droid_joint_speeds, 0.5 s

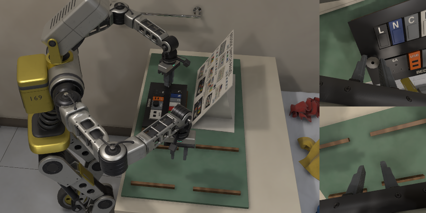R joints 91 71 -91 103 90 -90 -38, 420 -360 131, 0 0 -100, -94 34 0, 34. L joints 96 26 -105 82 -83 79 4, 506 118 98, 0 0 -100, -77 -64 0, 26. Torso joints 403. Base. Camera 99 -1337 1311, 18 72 -67, 97 -24 1

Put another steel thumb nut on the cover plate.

[0.00, 0.00, 0.00, 0.00, 0.00, 0.00, 0.00, 0.69, -0.04, -0.01, -0.01, -0.01, -0.02, -0.03, 0.00, 1.00, 0.000, 0.000, 0.000, 0.000]
